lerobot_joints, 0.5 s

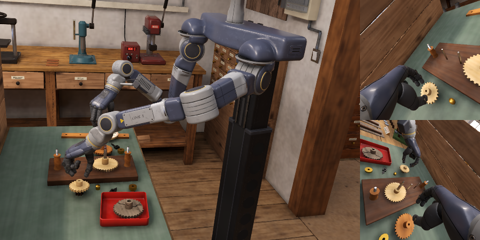R joints 25 18 -22 112 25 -95 -21, 464 -178 160, 0 1 -100, 89 46 1, 29, tips 15 25 124, 24 69 126, 7 69 125, -10 40 66, -21 39 59. L joints 23 83 -113 67 82 -30 16, 611 51 97, 0 0 -100, -80 60 0, 30, tips 15 -24 124, 24 -69 126, 7 -70 126, -10 -40 66, -22 -39 59. Torso joints 694. Base. Camera 870 1187 777, -44 -81 -38, -89 45 9
{"right_j1.pos": 25.4, "right_j2.pos": 18.4, "right_j3.pos": -21.5, "right_j4.pos": 112.2, "right_j5.pos": 24.7, "right_j6.pos": -94.5, "right_j7.pos": -20.6, "right_grip.pos": 31, "right_thumb_x.pos": 14.9, "right_thumb_y.pos": 24.6, "right_thumb_z.pos": 124.2, "right_index_x.pos": 23.8, "right_index_y.pos": 69.2, "right_index_z.pos": 125.5, "right_middle_x.pos": 6.7, "right_middle_y.pos": 68.9, "right_middle_z.pos": 125.2, "right_ring_x.pos": -9.7, "right_ring_y.pos": 40.2, "right_ring_z.pos": 65.9, "right_little_x.pos": -21.0, "right_little_y.pos": 39.3, "right_little_z.pos": 59.4, "left_j1.pos": 22.6, "left_j2.pos": 83.3, "left_j3.pos": -112.9, "left_j4.pos": 67.5, "left_j5.pos": 81.8, "left_j6.pos": -29.9, "left_j7.pos": 16.2, "left_grip.pos": 32, "left_thumb_x.pos": 15.1, "left_thumb_y.pos": -24.2, "left_thumb_z.pos": 124.3, "left_index_x.pos": 24.0, "left_index_y.pos": -69.4, "left_index_z.pos": 125.6, "left_middle_x.pos": 6.7, "left_middle_y.pos": -69.8, "left_middle_z.pos": 125.8, "left_ring_x.pos": -10.0, "left_ring_y.pos": -40.1, "left_ring_z.pos": 65.9, "left_little_x.pos": -21.8, "left_little_y.pos": -39.0, "left_little_z.pos": 59.3, "t1.pos": 693.6, "forward.pos": 0.0, "left.pos": 0.0, "turn_left.pos": 0.0}

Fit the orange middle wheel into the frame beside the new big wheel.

{"right_j1.pos": 30.9, "right_j2.pos": 10.0, "right_j3.pos": -18.8, "right_j4.pos": 107.0, "right_j5.pos": 25.8, "right_j6.pos": -86.3, "right_j7.pos": -34.2, "right_grip.pos": 31, "right_thumb_x.pos": 15.0, "right_thumb_y.pos": 24.0, "right_thumb_z.pos": 124.2, "right_index_x.pos": 23.7, "right_index_y.pos": 69.7, "right_index_z.pos": 125.5, "right_middle_x.pos": 6.9, "right_middle_y.pos": 69.1, "right_middle_z.pos": 125.2, "right_ring_x.pos": -9.7, "right_ring_y.pos": 40.3, "right_ring_z.pos": 65.7, "right_little_x.pos": -21.5, "right_little_y.pos": 39.5, "right_little_z.pos": 59.1, "left_j1.pos": 22.5, "left_j2.pos": 83.3, "left_j3.pos": -112.9, "left_j4.pos": 67.4, "left_j5.pos": 81.8, "left_j6.pos": -29.9, "left_j7.pos": 16.1, "left_grip.pos": 31, "left_thumb_x.pos": 15.3, "left_thumb_y.pos": -24.2, "left_thumb_z.pos": 124.3, "left_index_x.pos": 24.0, "left_index_y.pos": -68.8, "left_index_z.pos": 125.6, "left_middle_x.pos": 6.6, "left_middle_y.pos": -69.1, "left_middle_z.pos": 125.8, "left_ring_x.pos": -10.0, "left_ring_y.pos": -40.2, "left_ring_z.pos": 65.3, "left_little_x.pos": -21.4, "left_little_y.pos": -39.0, "left_little_z.pos": 59.0, "t1.pos": 693.6, "forward.pos": 0.0, "left.pos": 0.1, "turn_left.pos": 0.0}
